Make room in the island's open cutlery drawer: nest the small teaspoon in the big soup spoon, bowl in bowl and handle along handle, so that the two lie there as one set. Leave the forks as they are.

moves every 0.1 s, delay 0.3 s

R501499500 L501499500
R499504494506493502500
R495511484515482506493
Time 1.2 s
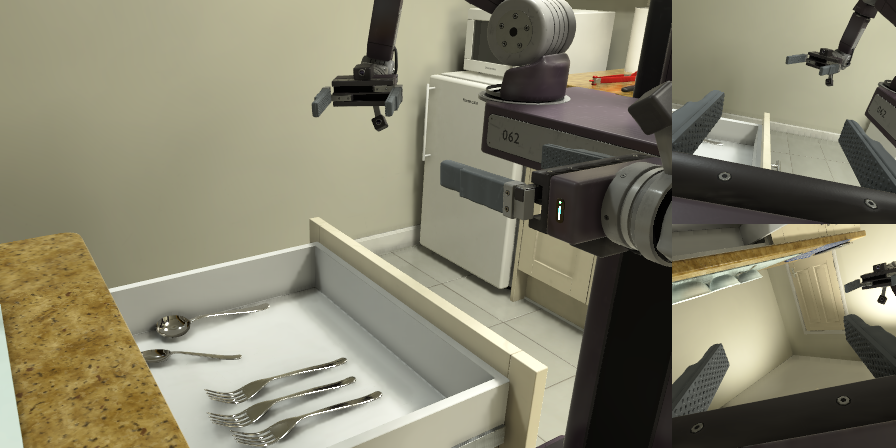C523 R508555498479507402598494479110e536490549 L541547392458507591591498542110e592495366

R492517477522475509500
R490519476524473510490
R489519477524473511500 L501500499
R489519477524474512491
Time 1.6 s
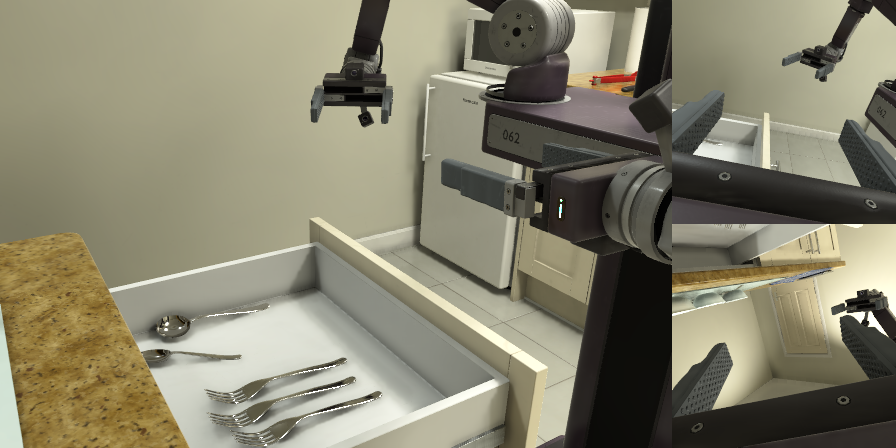C523 R506559492499524403600503500103e530487540 L541546392458507590591498542110e592494366

R487519477524475513500
R485520477525475514490
R482521476524476515500
R481522475524477517491
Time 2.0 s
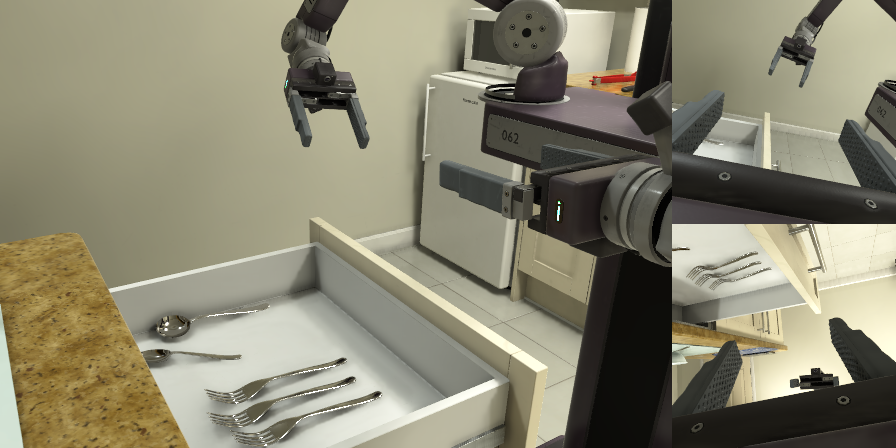C523 R501567484525553419593511536084e525483526 L541547392458507591591498542110e592494366

R478522473523477519500
R475521472522478521491
R473522469520479522500
R471522467518479523490
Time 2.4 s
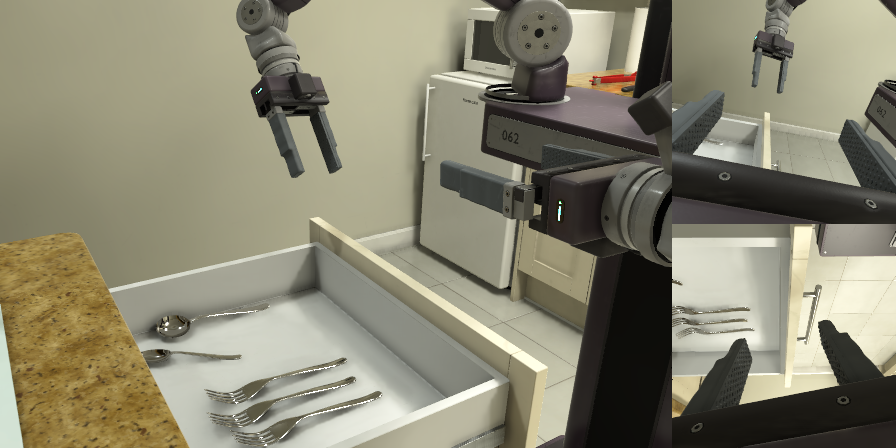C523 R492577472532586459567510573065e522481501 L541547392458507591591498542110e592494366

R469522465515480524500
R468522463512481524491
R468522462508482524500
R469522462505483522491
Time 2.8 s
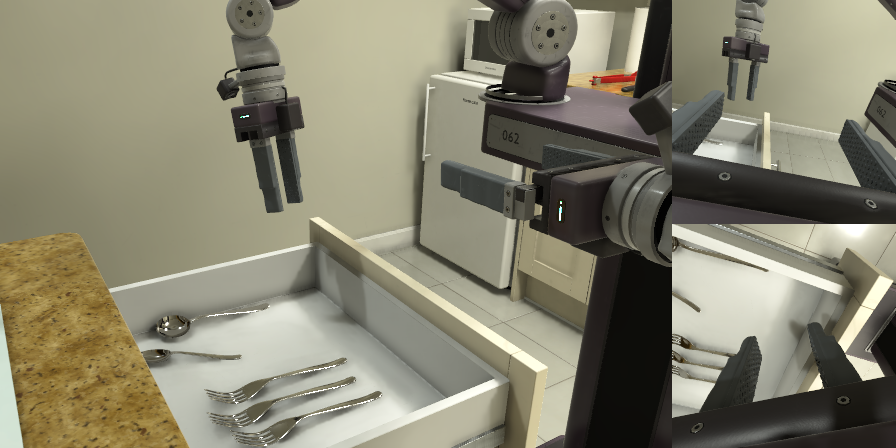C523 R481585460513598488542506590046e523482487 L541547392458507591591498542110e592494366

R469522462503485521500
R469524462501486520500
R471527463498487517500
R473531467497488515500
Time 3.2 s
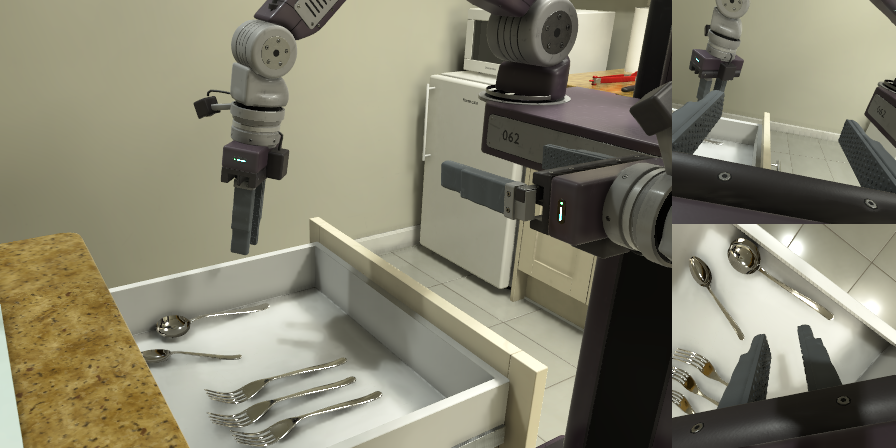C523 R468594443483598498516504599028e525489472 L541547392458507591591498542110e592494366

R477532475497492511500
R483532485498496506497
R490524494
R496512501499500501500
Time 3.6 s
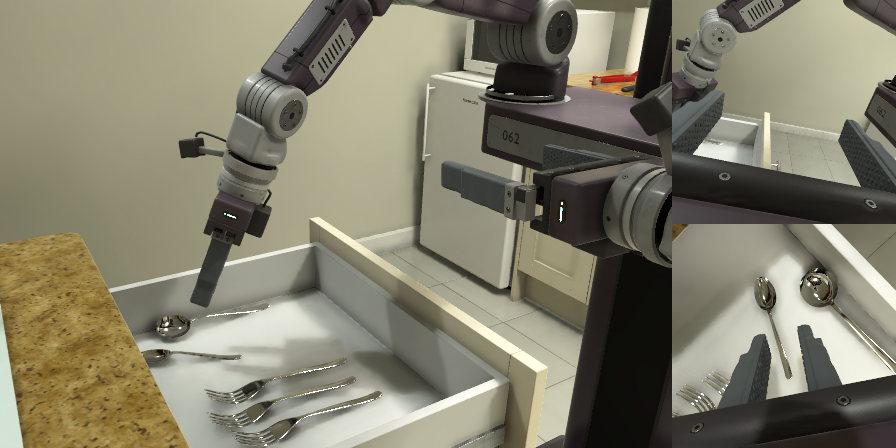C523 R455607426460591491495508600028e523506462 L541547392458507590591498542110e592494366

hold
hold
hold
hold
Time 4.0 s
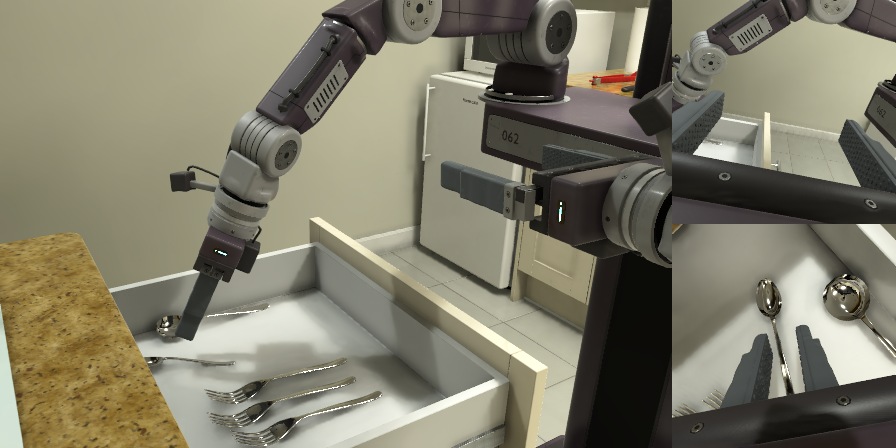C523 R452613424458590490494509599025e522513461 L541547392458507591591498542110e592494366

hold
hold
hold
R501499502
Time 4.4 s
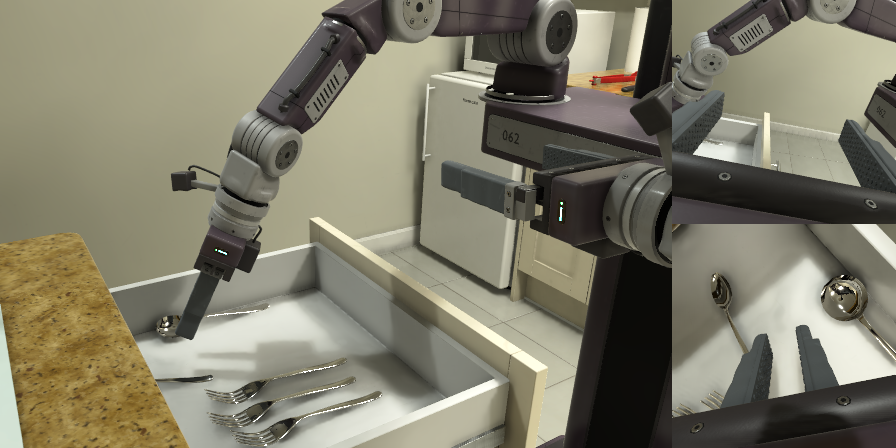C523 R452614424458590490494509599025e522513461 L541547392458507591591498542110e592494366

hold
R501499502
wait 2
R500499500500500501500
R497499493502498507500
R494499484504495513500
R493498480504494516500
R493497481504494517500
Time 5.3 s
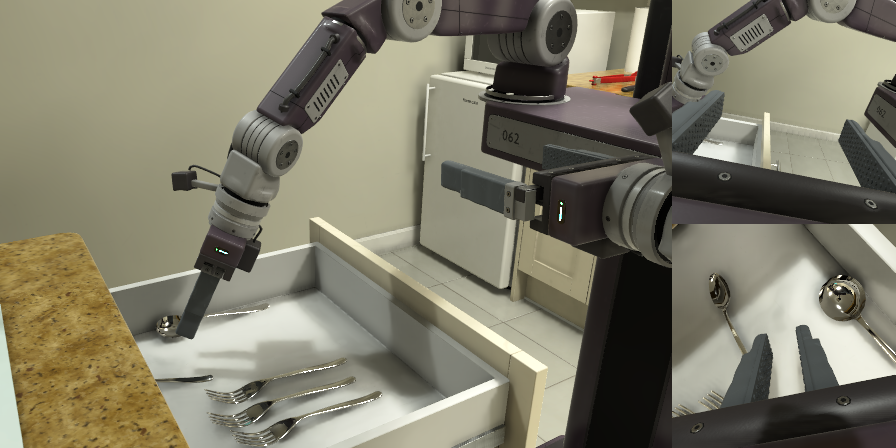C523 R452614424458590490494509599025e522513461 L541547392458507591591498542110e592494366

R493498482505494518500
R491498481505494518497
R489505480504496515500
R488513483503497511495
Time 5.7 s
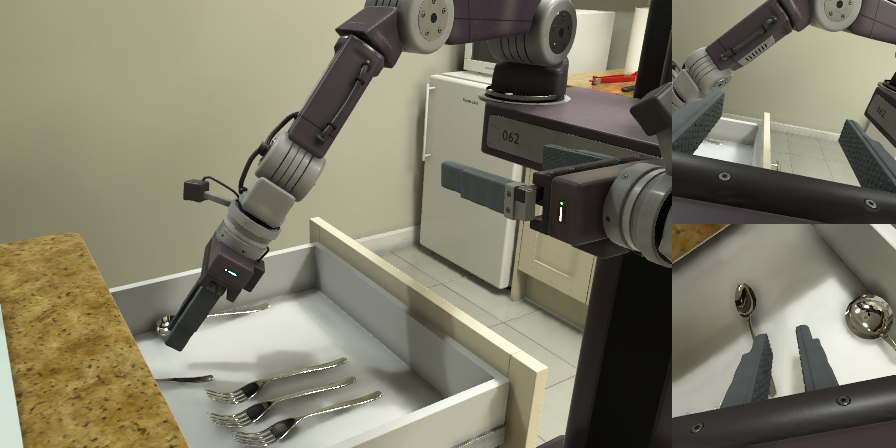C523 R449613417442581491486501599025e526517456 L541547391458507591591498542110e592494366

R489518490502499506500
R491518497
R496511500
R499504502
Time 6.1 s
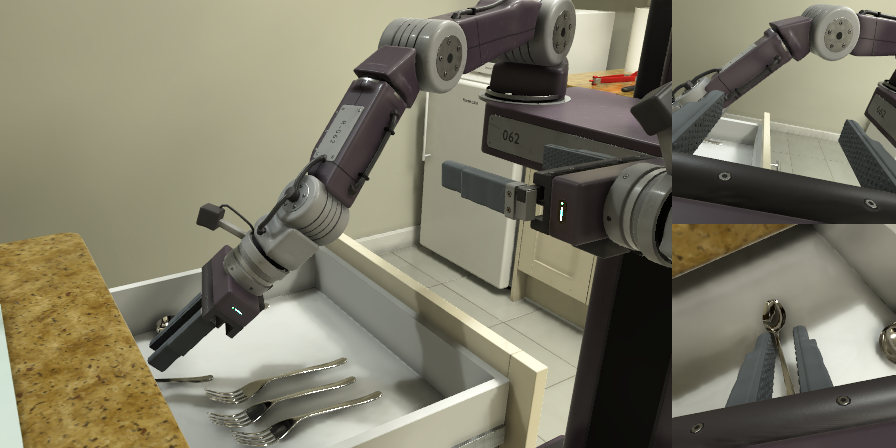C523 R445616409427568492480491598020e530530451 L541547391458507591591498542110e592494366

hold
R501499501500499500480
hold
R501499502500500500500
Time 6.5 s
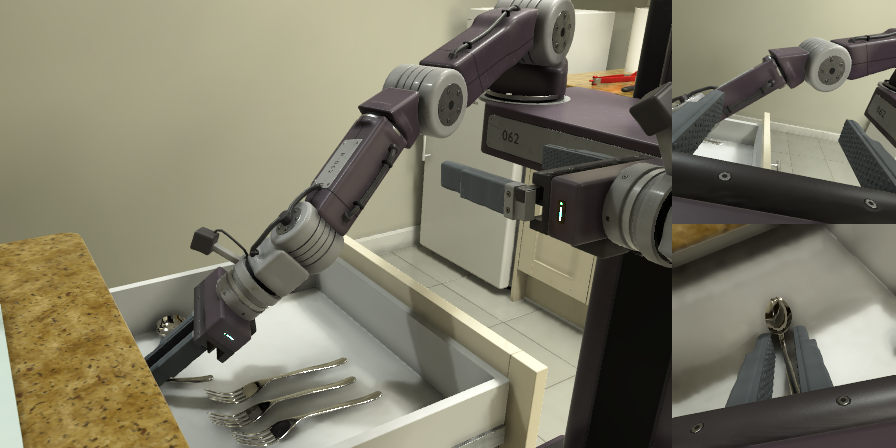C523 R442621408426566492481490598020e531542453 L541547392458507591591498542110e592494366

hold
hold
hold
R503492503500496494500
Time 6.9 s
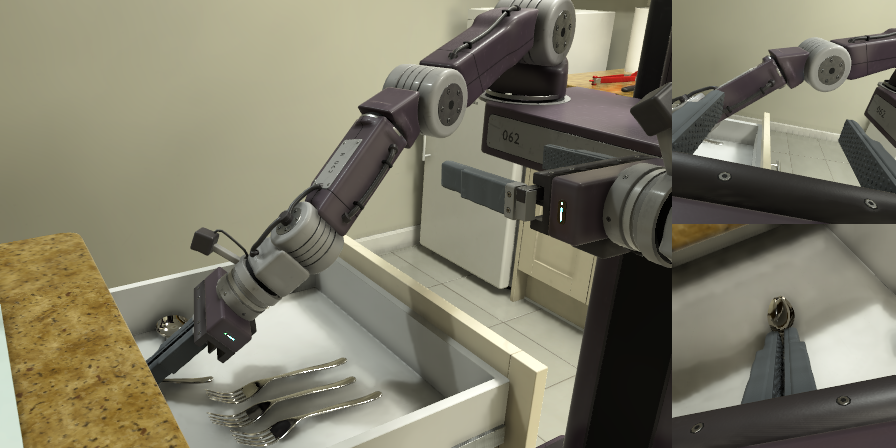C523 R442621408426566492480489597004e531542453 L541547392458507591591498542110e592494366

R506484505501492487500
R508477508500489485500
R511475511497488486500
R514477517495488489500
R516480523493489491500
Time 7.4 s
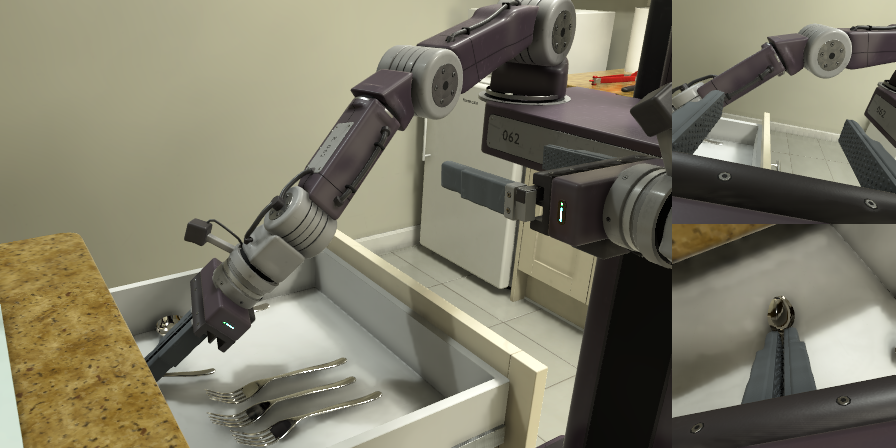C523 R443618409432572489474490596004e528533453 L541547391458507591591498542110e592494366

R518488528492490493500
R520494530491492496500
R519500531492494500500
R516502531494496506500
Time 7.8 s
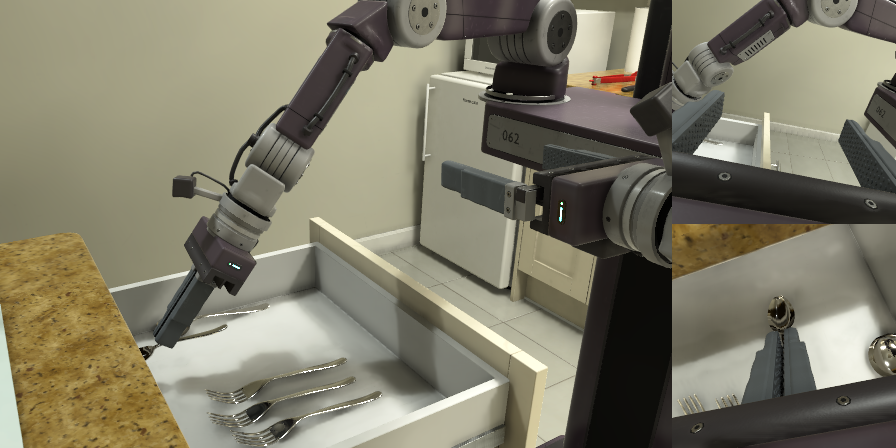C523 R448610414447581474458501591004e522512460 L541547392458507591591498542110e592494366

R512503531499498510500
R510504529504499511500
R507506526508499512500
R505507523510500513500
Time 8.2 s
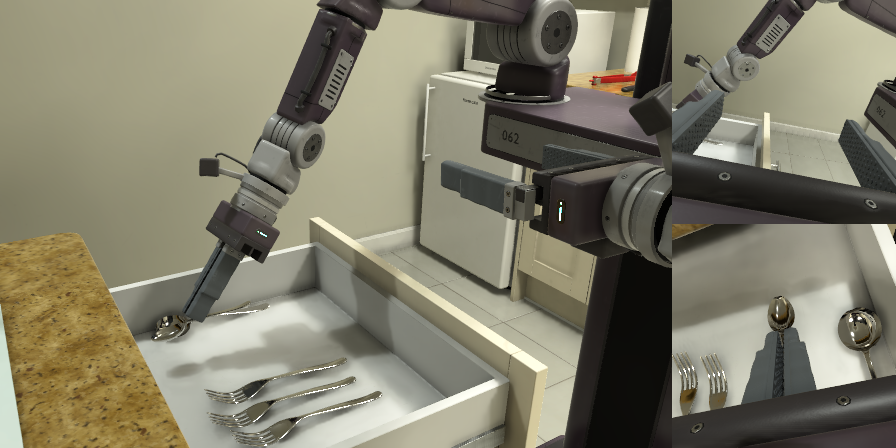C523 R455609426450577461449511586004e519503470 L541547392458507591591498542110e592494366

R503504515508500509500
R502501506
R501499501501500500500
hold
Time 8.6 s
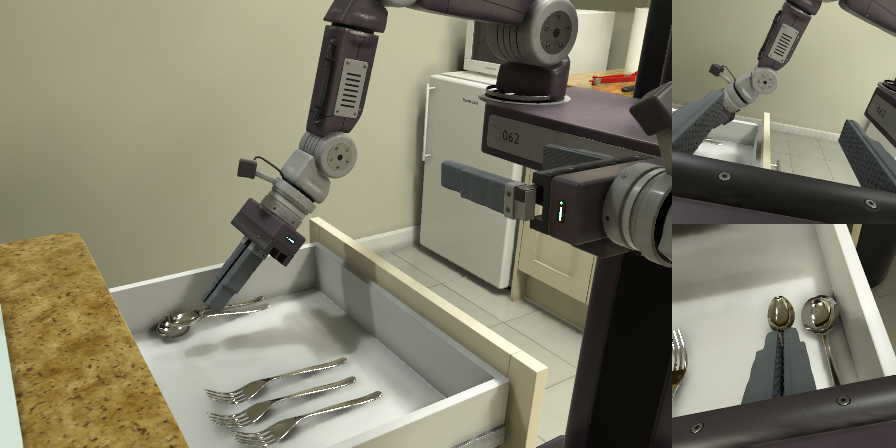C523 R458612438437571468448492585004e519504470 L541547392458507591591498542110e592494366

hold
R492500507
R485502514
R484507516
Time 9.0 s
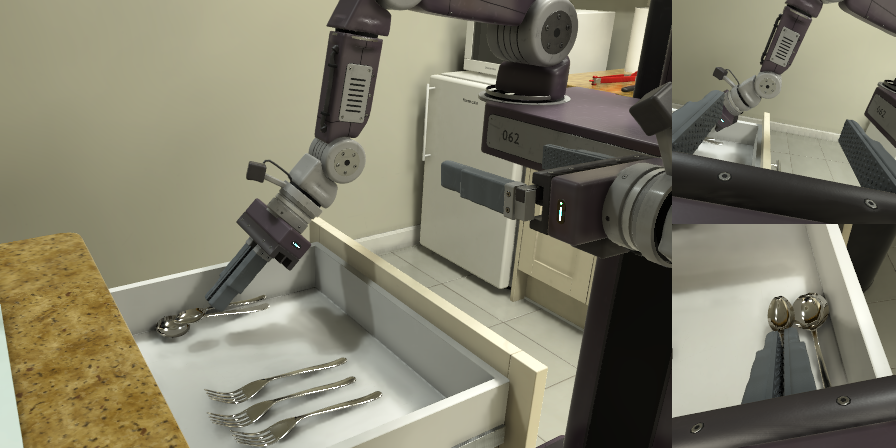C523 R458612438436571469448490585004e519503469 L541547392458507591591498542110e592494366

R487512513
R492512507
R498511503
R501506501
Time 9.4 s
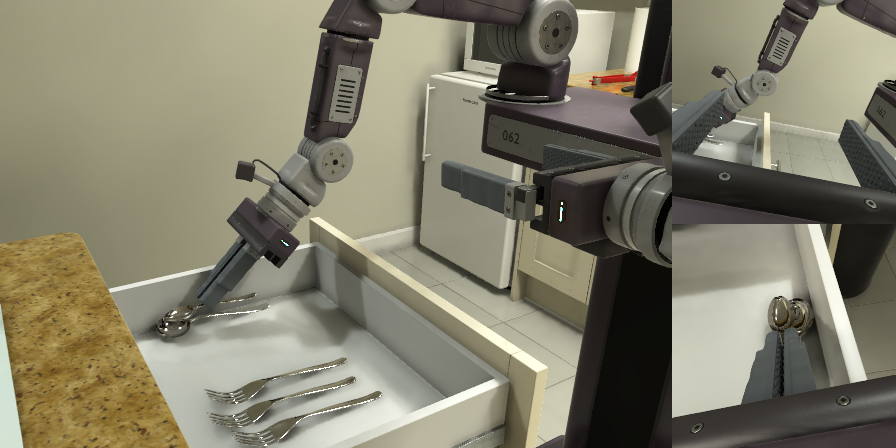C523 R454614443436571469448490585004e516505473 L541547392458507591591498542110e592494366

hold
hold
hold
hold
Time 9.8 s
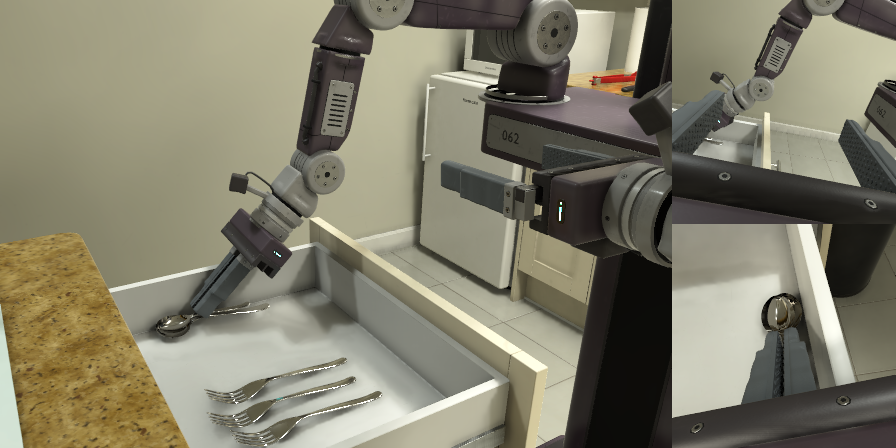C523 R451618444436571469448490585004e515510474 L541547392458507591591498542110e592494366

hold
R500499500
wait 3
R501499501500500499510
R501499501500500499509
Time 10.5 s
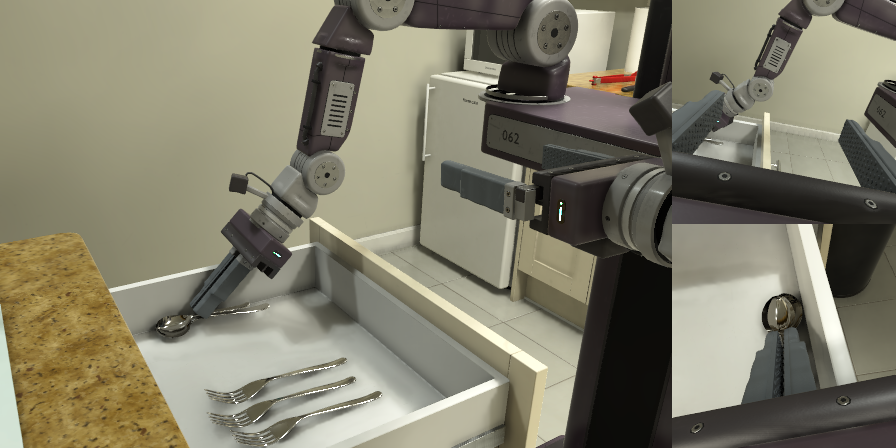C523 R451618444436571469448490585004e515510474 L541547392458507591591498542110e592494366

hold
hold
R501492500
R502480498
R505469497500500501504
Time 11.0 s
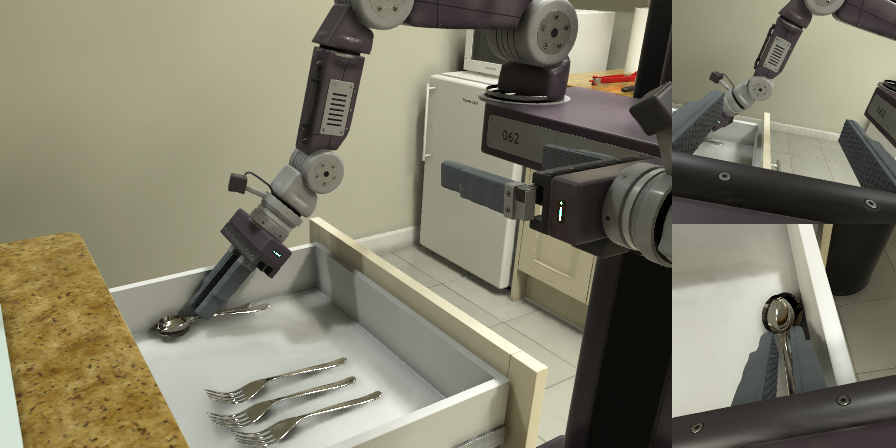C523 R451618444437571469448491585013e515510474 L541547392458507591591498542110e592494366

R508460496
R512456495500500500523
R514455495
R515457495500500500540
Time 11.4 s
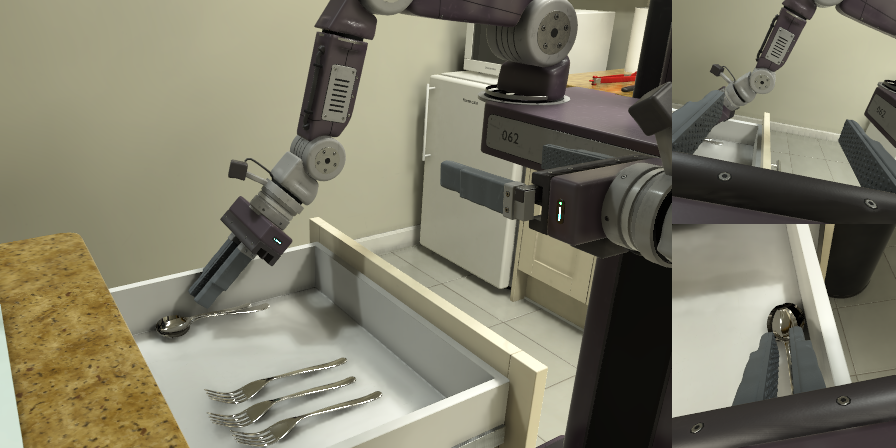C523 R453609443436571469448490585013e518500474 L541547392458507591591498542110e592494366

R513461496500500500520
R510472497
R505486499
hold
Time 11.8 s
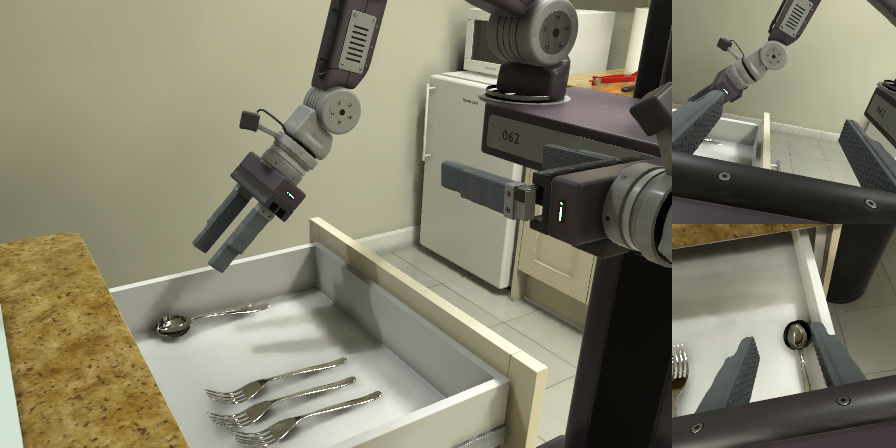C523 R457593441436571469448490585055e524487475 L541547392458507591591498542110e592494366

hold
hold
hold
hold
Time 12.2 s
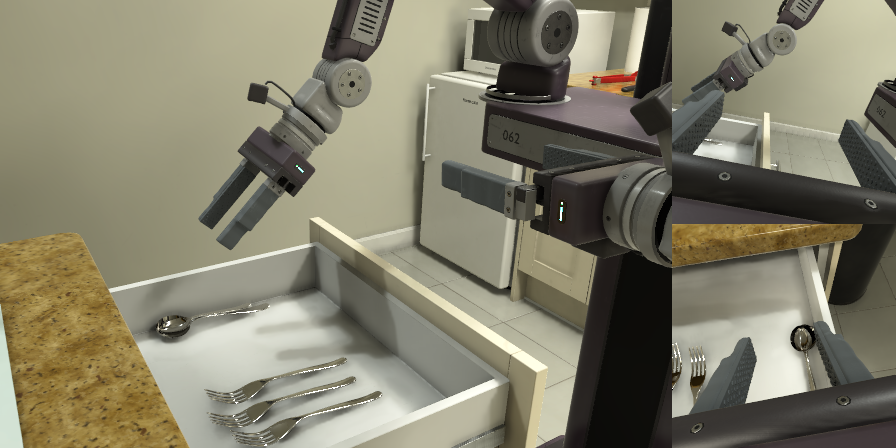C523 R460586440437571469448490585056e529481475 L541547392458507591591498542110e592494366

hold
hold
hold
hold
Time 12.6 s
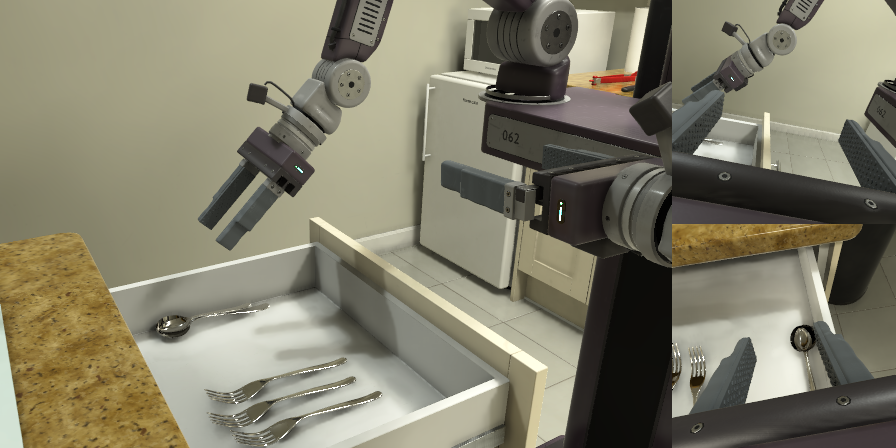C523 R460586440437571469448490585056e529481475 L541547392458507591591498542110e592494366

hold
hold
hold
hold
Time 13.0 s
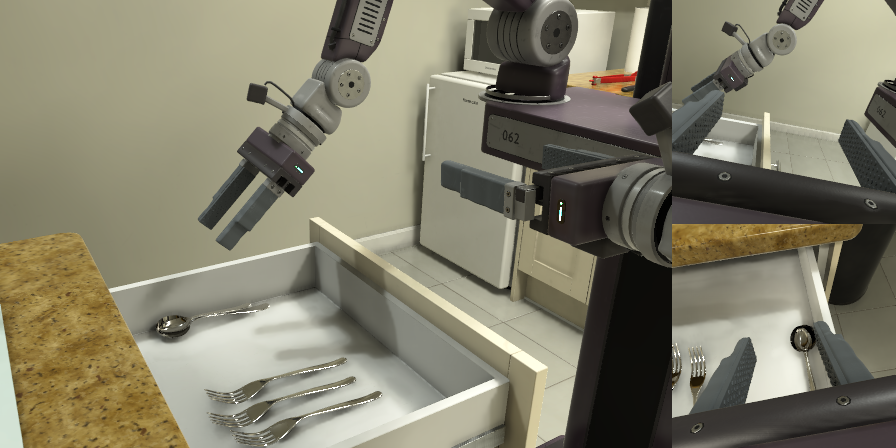C523 R460586440437571469448490585056e529481475 L541547392458507591591498542110e592494366

done
